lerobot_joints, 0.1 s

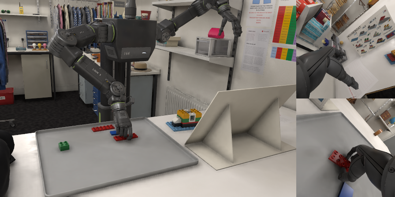R joints 84 58 -124 103 27 -44 95, 517 -302 3, 0 0 -100, 98 -18 0, 16, tips 14 20 91, 16 59 91, 5 37 54, -8 34 49, -18 33 44. L joints -17 124 36 108 102 -63 40, 499 298 424, 0 0 -100, -100 0 0, 81, tips 13 10 103, 18 -89 104, 3 -89 105, -11 -90 102, -24 -88 86. Torso joints 892. Base. Camera 1326 -808 471, -76 58 -29, 59 81 5
{"right_j1.pos": 83.8, "right_j2.pos": 57.6, "right_j3.pos": -124.3, "right_j4.pos": 102.7, "right_j5.pos": 26.5, "right_j6.pos": -44.1, "right_j7.pos": 95.0, "right_grip.pos": 19, "right_thumb_x.pos": 14.1, "right_thumb_y.pos": 19.8, "right_thumb_z.pos": 90.6, "right_index_x.pos": 16.0, "right_index_y.pos": 59.1, "right_index_z.pos": 91.3, "right_middle_x.pos": 5.0, "right_middle_y.pos": 36.9, "right_middle_z.pos": 53.7, "right_ring_x.pos": -7.9, "right_ring_y.pos": 33.7, "right_ring_z.pos": 48.6, "right_little_x.pos": -17.8, "right_little_y.pos": 33.3, "right_little_z.pos": 44.4, "left_j1.pos": -17.3, "left_j2.pos": 123.7, "left_j3.pos": 36.3, "left_j4.pos": 107.9, "left_j5.pos": 102.4, "left_j6.pos": -63.3, "left_j7.pos": 39.7, "left_grip.pos": 100, "left_thumb_x.pos": 12.6, "left_thumb_y.pos": 10.3, "left_thumb_z.pos": 103.3, "left_index_x.pos": 17.8, "left_index_y.pos": -89.0, "left_index_z.pos": 104.3, "left_middle_x.pos": 3.3, "left_middle_y.pos": -89.5, "left_middle_z.pos": 105.3, "left_ring_x.pos": -10.6, "left_ring_y.pos": -90.1, "left_ring_z.pos": 102.1, "left_little_x.pos": -23.7, "left_little_y.pos": -87.9, "left_little_z.pos": 85.8, "t1.pos": 891.9, "forward.pos": 0.0, "left.pos": 0.0, "turn_left.pos": 0.0}

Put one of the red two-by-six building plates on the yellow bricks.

{"right_j1.pos": 86.2, "right_j2.pos": 60.8, "right_j3.pos": -121.6, "right_j4.pos": 106.8, "right_j5.pos": 30.6, "right_j6.pos": -47.1, "right_j7.pos": 89.7, "right_grip.pos": 1, "right_thumb_x.pos": 15.8, "right_thumb_y.pos": 36.4, "right_thumb_z.pos": 84.0, "right_index_x.pos": 17.5, "right_index_y.pos": 43.3, "right_index_z.pos": 84.4, "right_middle_x.pos": 5.0, "right_middle_y.pos": 37.6, "right_middle_z.pos": 52.6, "right_ring_x.pos": -7.9, "right_ring_y.pos": 34.5, "right_ring_z.pos": 47.3, "right_little_x.pos": -17.8, "right_little_y.pos": 34.0, "right_little_z.pos": 43.9, "left_j1.pos": -17.0, "left_j2.pos": 123.5, "left_j3.pos": 36.4, "left_j4.pos": 108.1, "left_j5.pos": 102.5, "left_j6.pos": -63.5, "left_j7.pos": 39.7, "left_grip.pos": 100, "left_thumb_x.pos": 12.6, "left_thumb_y.pos": 10.3, "left_thumb_z.pos": 103.3, "left_index_x.pos": 17.8, "left_index_y.pos": -89.0, "left_index_z.pos": 104.3, "left_middle_x.pos": 3.3, "left_middle_y.pos": -89.5, "left_middle_z.pos": 105.3, "left_ring_x.pos": -10.6, "left_ring_y.pos": -90.1, "left_ring_z.pos": 102.1, "left_little_x.pos": -23.7, "left_little_y.pos": -87.9, "left_little_z.pos": 85.8, "t1.pos": 891.2, "forward.pos": 0.0, "left.pos": 0.0, "turn_left.pos": 0.0}
